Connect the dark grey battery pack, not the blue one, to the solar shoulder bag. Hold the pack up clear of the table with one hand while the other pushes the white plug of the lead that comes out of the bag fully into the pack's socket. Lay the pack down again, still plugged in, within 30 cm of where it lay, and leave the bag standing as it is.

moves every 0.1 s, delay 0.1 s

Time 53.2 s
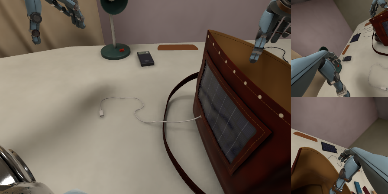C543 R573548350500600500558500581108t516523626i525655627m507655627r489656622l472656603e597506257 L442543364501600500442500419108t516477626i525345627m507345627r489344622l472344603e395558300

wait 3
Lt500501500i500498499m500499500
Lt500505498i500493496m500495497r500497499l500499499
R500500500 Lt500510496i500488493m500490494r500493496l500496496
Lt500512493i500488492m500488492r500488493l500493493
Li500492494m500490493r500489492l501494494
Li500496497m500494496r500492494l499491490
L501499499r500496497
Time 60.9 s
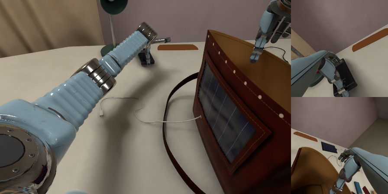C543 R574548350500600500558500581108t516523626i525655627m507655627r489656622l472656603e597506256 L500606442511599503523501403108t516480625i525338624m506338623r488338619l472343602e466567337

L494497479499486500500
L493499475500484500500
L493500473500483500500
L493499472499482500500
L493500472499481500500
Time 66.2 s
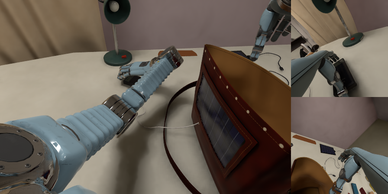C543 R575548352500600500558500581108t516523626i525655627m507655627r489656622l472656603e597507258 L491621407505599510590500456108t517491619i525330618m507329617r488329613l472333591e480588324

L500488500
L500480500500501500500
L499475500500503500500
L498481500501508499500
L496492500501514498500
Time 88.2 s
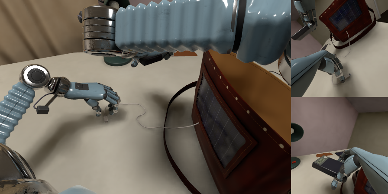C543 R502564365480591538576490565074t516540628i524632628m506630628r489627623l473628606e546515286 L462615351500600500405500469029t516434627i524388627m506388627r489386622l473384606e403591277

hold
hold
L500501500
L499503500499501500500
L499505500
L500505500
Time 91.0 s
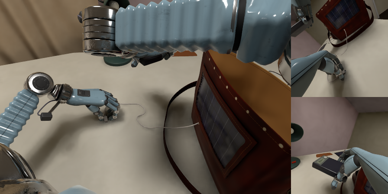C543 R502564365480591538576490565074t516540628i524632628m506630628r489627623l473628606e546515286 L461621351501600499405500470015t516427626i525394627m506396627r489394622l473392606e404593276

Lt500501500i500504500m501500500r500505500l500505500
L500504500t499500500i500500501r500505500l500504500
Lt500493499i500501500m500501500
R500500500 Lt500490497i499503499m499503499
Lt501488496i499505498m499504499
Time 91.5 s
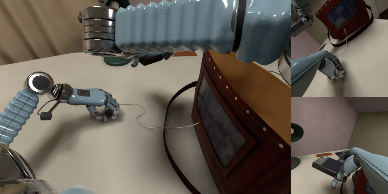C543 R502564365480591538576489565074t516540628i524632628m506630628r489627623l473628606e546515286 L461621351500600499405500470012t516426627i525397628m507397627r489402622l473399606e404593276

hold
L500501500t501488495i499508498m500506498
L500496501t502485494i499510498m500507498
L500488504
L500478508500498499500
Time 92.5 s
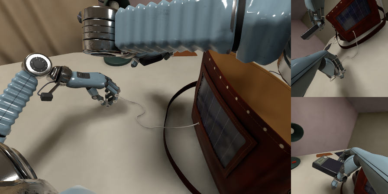C543 R501564365480591538576489565074t516540628i524632628m506630628r489627623l473628606e546515286 L463607362502600500407502464008t516421626i525397627m507397628r489402622l473399606e404588287

L509473532501494498500
L510472530501494498500
L512469527501494498500
R501499499 L513467523501495499500
L514465520501496499500
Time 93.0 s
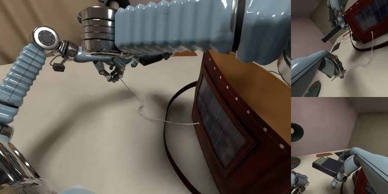C543 R501564365480591538576489565074t516540628i524632628m506630628r489627623l473628606e546515286 L469592379506600501412506454008t516421626i525397627m507397628r489402622l473399606e408581303

L515465518501496499500
L515464518502496498500
L514465517502496498500t502487495m500508497
L514468515501497499500
L513472512501497499500
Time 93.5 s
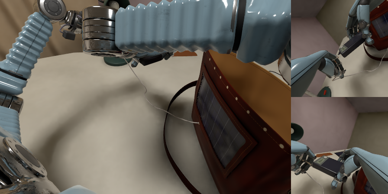C543 R502564365480591538576489565074t516540628i524632628m506630628r489627623l473628606e546515286 L477573390508600502415508447008t516421626i525397627m507397628r489402622l473399606e412570316

L511478507501497499500
L509485501
L509492494
L507497492
L503499495
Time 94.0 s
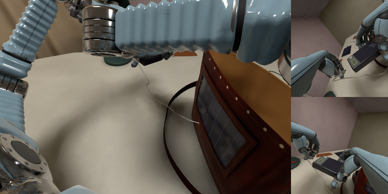C543 R502564365480591538576489565074t516540628i524632628m506630628r489627623l473628606e546515286 L483562393509600503417509444008t516422626i525397627m507397628r489402622l473399606e415563321

L501500498500500499500
L500500499
hold
hold
hold
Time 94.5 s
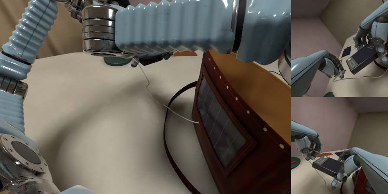C543 R502564365480591538576490565074t516540628i524632628m506630628r489627623l473628606e546515286 L483562392510599503418510444008t516422626i525397627m507397628r489402622l473399606e415564321

Rt499511501i500486501r500496500
hold
hold
hold
L501499498501500498500t503487495i499510497m499509496
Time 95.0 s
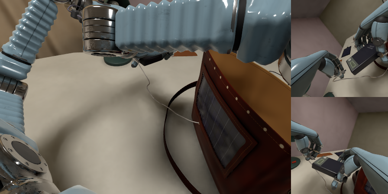C543 R502564365480591538576490565074t515539628i525631628m506629628r489627623l473628606e546515286 L483562392510599503418510444008t516422626i525397627m507397628r489402622l473399606e415564321

L501499496502501495500
L501500496502501493500
L501500496502501493500
L501500496502501494500
L501499495501501494500
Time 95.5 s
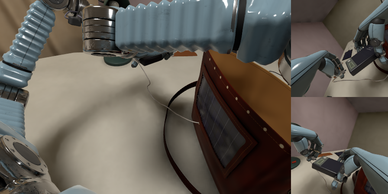C543 R502564365480591538576490565074t515539628i525631628m506629628r489627623l473628606e546515286 L484562391519598506418519446008t517422626i525397627m507398627r489402622l473399606e415569318

L501499494501501495500
L502499494501500497500
L502499496
Rt501512501m500493500 L502500497
L503500496498500499500
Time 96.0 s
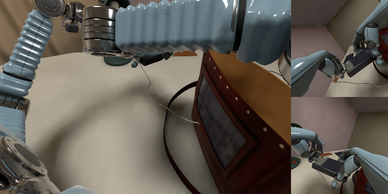C543 R502564365480591538576490565074t515539628i525631628m506629628r489627623l473628606e546515286 L485562388526596508420526447008t517422626i525398627m507398627r489402622l473399606e415574315

L503500495497499498500
L504500494497498497500
L504500493497498497500
L505500492496498498500
L505500492496499498500
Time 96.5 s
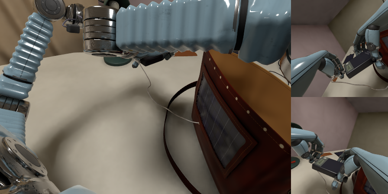C543 R502564365481591537576489564074t514539628i525631628m506629628r489627623l473628606e547515286 L486562387529595505422527443007t516422626i525398627m507398627r489402622l473399606e415575314

L505501492496499498500t502484494m500506499l500501500
Rt504512501 L506501492496499497500
L506500492496499497500
Rt503515501i500488499m500493499r500497500 L506500491496499498500
L507501490496499498500t504485494m500509498r500502500l500501500
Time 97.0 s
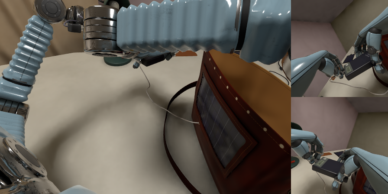C543 R503564364481591537576490564075t513539628i524631629m506629628r488627623l473628606e547515286 L487563385533594501426526438006t514421626i525399627m507396627r489401622l472400606e414576313

L507501490496500497500
hold
hold
hold
hold
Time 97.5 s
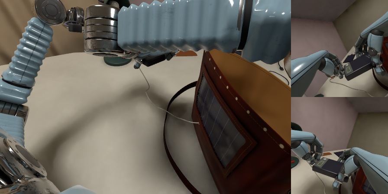C543 R503563364481591537576490564074t512540627i524631628m505630628r488629622l473628606e547515286 L487563384535594499428526435006t513421625i525399627m507396628r489401622l472400606e414577312

L506500492497502498500
R495500504502499502500 L506500492496502497500
R495501504503499502500 L506500493495502497500
R495501504503499502500 L506500493495502497500
R494500504503500502500 L506500493495502497500
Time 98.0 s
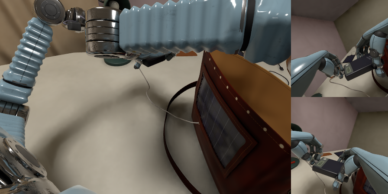C543 R503564364480590539576490564074t512540627i524631628m505630628r488629622l473628606e548515286 L487563384538592495429525434006t513420625i525399627m507396628r489401623l472400606e414577313

L506500493496502498500
R495500504502499501500 L506501493497502499500
hold
hold
hold
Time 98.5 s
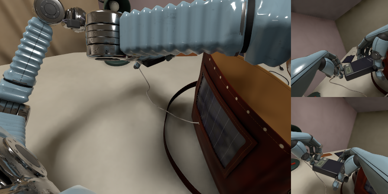C543 R503564364479589540576489564074t512540627i524632628m505630628r488629622l473628606e548515286 L487563384540591492430524433006t513420625i525399627m507396628r489401623l472400606e415577313

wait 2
L504500495501503500500
L503500498502505502500
L501500500503505503500
L500500502503504503500
L499500503503504502500
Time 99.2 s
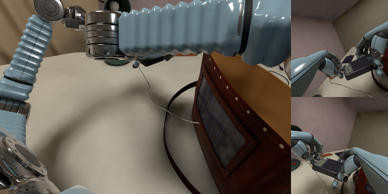C543 R502564364479589540576489564074t514540628i524632628m505630628r488628622l473628606e548515286 L486563386537593494427525437006t514420626i525399627m507396628r489401623l472400606e415576314

L498500504504504502500
Rt500514501r500497500 L498500503503502502500r500503499
L499500501
hold
hold
hold
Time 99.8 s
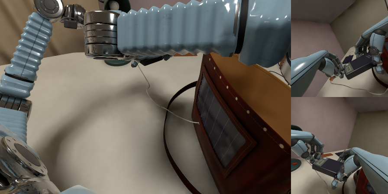C543 R501564365478589540576489564074t516540628i525632628m506630628r488628622l473628606e547516286 L485562387535594497424526441006t515420626i526398627m507397628r489403622l472400606e416575315

Rt498513501 Lt502491497i498505500m499504499r500497501l500496503
Lt501512503i500487504m500488502r500482505l499475509
Lt498542504i501461505m501462502r500460504l499453502
Lt497553500i501457502m500457500r500453500l497454494
Lt501544498i499469498m499470499r500467497l501474491
Lt502521497i499481495m499483497r500484497l503492495
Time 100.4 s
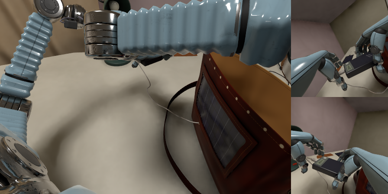C543 R502564365478589541576489564074t513541628i525632628m506630628r488629622l473628606e547515286 L485563387534594497424526441087t514463629i526360631m507358630r489359626l470350608e416575315

Li499488497m499490498r500489497l502496496
Lt501502499m500493498
Lt500503499
hold
hold
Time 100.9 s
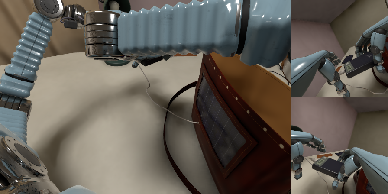C543 R502564365478589541576489564074t513541628i525632628m506630628r488629622l473628606e547515286 L485563387534594497424526441108t516476627i525345628m506345628r489344623l473347606e416575315

hold
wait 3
L503499496498501501500t500495500i500505500m500505500r500505500l500504500
L506499493496503503500l500505501
L510499489494505505500m500505500r500505500
L513498486493506506500t500496500i500504500m500505500r500505500l499504499
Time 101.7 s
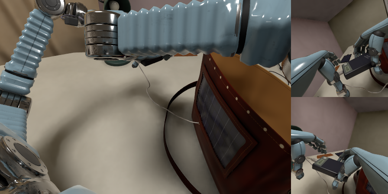C543 R502564365478589541576489564074t513541628i525632628m506630628r488629622l473628606e547515286 L487563385531595492421521442107t516473627i525350628m506349627r489349623l473352607e416573316

L514498485492507506500t500496502i500504500m500505500r500505500l500504499
L514498485492507505500t500496502i500504500m500505500r500505500l500504499
L511499488493505504500t500495500i500504500m500505500r500505500l500505500
L507499491496504503500t500494499i500504500m500505500r500505500l500505500
L504499495498502502500i500504500m500505500r500505500l500505500
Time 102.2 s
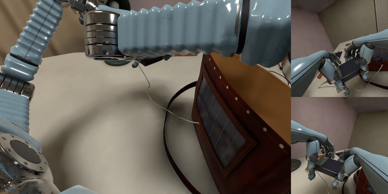C543 R502564365478589541576489564074t513541628i525632628m506630628r488629622l473628606e547515286 L493562377520595476414505450094t516467628i525355628m506357627r489356622l473359606e418566322

Li500505500m500505500r500505500l500505500
Lt500496499i500505500m500505500r500505500l500505500
Li500505500m500505500r500505500l500505500
Lt500503499i500505500m500505500r500505500l500505500
Li500505500m500505500r500505500l500505500
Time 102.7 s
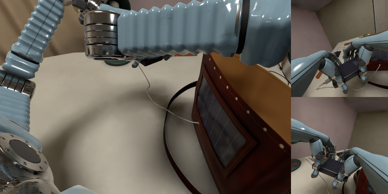C543 R502564365478589541576489564074t513541628i525632628m506630628r488629622l473628606e547515286 L494562377518595475413504451083t516463627i524363628m506365627r489364622l473368606e418565323

Li500505500m500505500r500505500l500505500
Li500505500m500505500r500505500l500505500
Lt500501500i501500500m500505500r500505500l500505500
Lt500496501i500502500m500501500l500497500
Lt500490502i500505501m500502500
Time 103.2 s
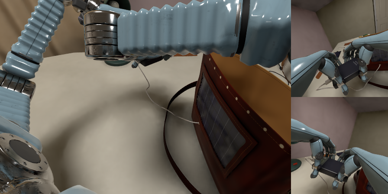C543 R501564365478589541576489564074t513541628i525632628m506630628r488629622l473628606e547515286 L494562377518595475413504451080t516466626i525368627m506371627r489372622l473375606e418565323

Lt500484503i499510501m500504500
Lt500485502i499511501m500505500
Li499511500m500506500r500504500
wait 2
Rt500506500i500493500m500496499r500498500
Rt501500500i500501500m500499500r500499500
Rt500499502i500502500m500502500r500502500l500502500 Li500511500
Rt500499501i500504500m500504500r500504500l500505500
Rt500493500i500512499m500516500r500515501l500516500
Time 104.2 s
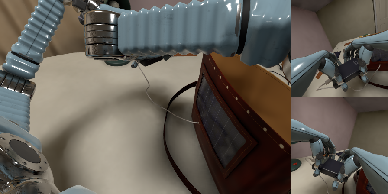C543 R502564365478589541576489564077t513539628i525634628m506631628r488629622l473629606e547515286 L494562377518595475413504451070t516458629i524370628m506371627r489373622l473371606e418565323

Rt502484497i500515500m500518500r500515499l500523498
Rt503481496m500513499r500512499l500517499
Rt502492498i500505500r500508499
Rt501501499
Rt501507501
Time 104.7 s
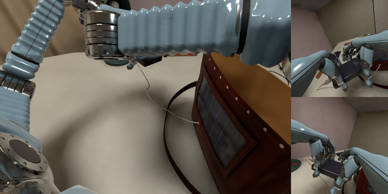C543 R502564365478589541576489564108t515522626i525649628m506649627r488647622l472653605e547515286 L493562377518595475413504451070t516458629i525370628m506372628r489374622l473371606e418565323

hold
hold
hold
hold
R501497498
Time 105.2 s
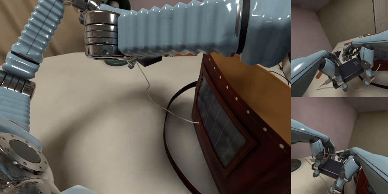C543 R502564365478589541576489564104t516529627i525649628m506650627r488650622l472653606e547515286 L494562377518595475413504451070t516458629i525370628m506372628r489374622l473371606e418565323

R502492496
R504484492 L499501501
R507477489 L497505503
R509470486 L496510506
R511464483 L494514509500499500500
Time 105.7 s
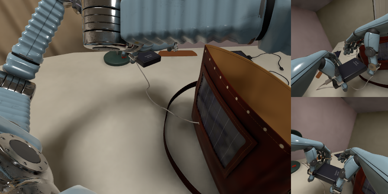C543 R504556361478589541576489564104t516529627i525649628m506650627r488650622l472653606e550511285 L493564378518595475413504451070t516458629i525370628m506372628r489374622l473371606e418565323

R512464483 L494519512500496500500
R511468485e512476487 L497523515500492500500
R509475488e507475486 L500525517500488500500
R506482491 L503525517501486500500
R503489495 L504524517501484500500
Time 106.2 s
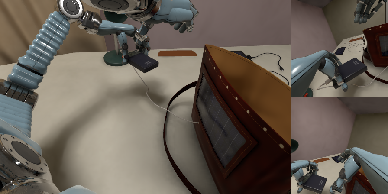C543 R509539354478588541576489564104t516529627i525649628m506650627r488650622l472653606e557498278 L491576386522595477421504439070t516458629i525370628m506372628r489374622l473371606e418570320

R502495498 L505524517501483500500
L506525517501483500500
L506525516501483500500
L506524515501483500500
R500500499 L506524513500483500500
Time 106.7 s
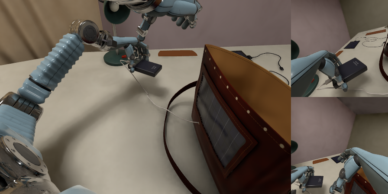C543 R510537353478589541576489564104t516529627i525649628m506650627r488650622l472653606e558496276 L494590396528595486444504417070t516458629i525370628m506372628r489374622l473371606e419578317

L506524511500483500500
L506524510501483500500
L507523509501484500500
L507522508501485500500
L506522507501486500500
